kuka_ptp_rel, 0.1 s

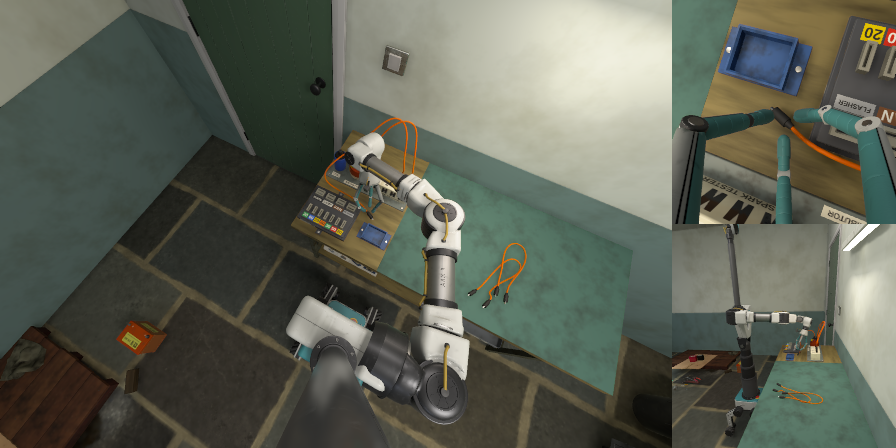R joints 87 -10 -104 61 105 -97 -5, 513 121 64, -31 -25 -92, 19 93 -31, 26, tips 0 -19 200, 17 10 199, -17 10 199. Torso joints 389. Base. Camera 44 26 1068, 32 17 -93, 47 -88 0

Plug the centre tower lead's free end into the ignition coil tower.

PTP_REL {A1 -0.35, A2 -0.29, A3 -0.20, A4 -0.79, A5 -0.09, A6 -0.19, A7 -0.18}
GRIP(25.3)
